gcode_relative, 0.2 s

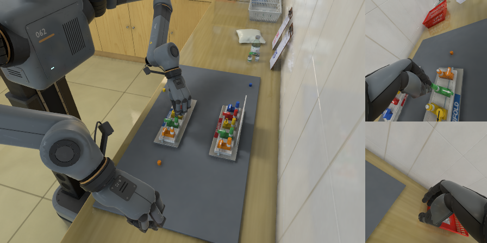R 611 -352 250, 1 1 -100, 100 3 1, 28, tips 17 24 123, 25 68 125, 6 69 124, -13 40 67. L 472 121 106, -1 0 -100, -80 60 0, 0, tips 17 -40 124, 24 -53 125, 6 -52 125, -13 -40 66. Base. Camera 786 -545 755, -29 66 -69, 92 40 0

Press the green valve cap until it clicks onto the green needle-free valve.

T1 G91 G1 X0.0 Y0.0 Z0.0 A0.0 B0.0 C0.0 S27.7
T2 G91 G1 X0.7 Y1.3 Z-5.1
T2 M100 (thumb) 0.9 -9.0 -2.8
T2 M100 (index) -0.3 3.3 -0.7
T2 M100 (middle) 0.0 4.6 -1.9
T2 M100 (ring) 0.2 0.0 -3.1
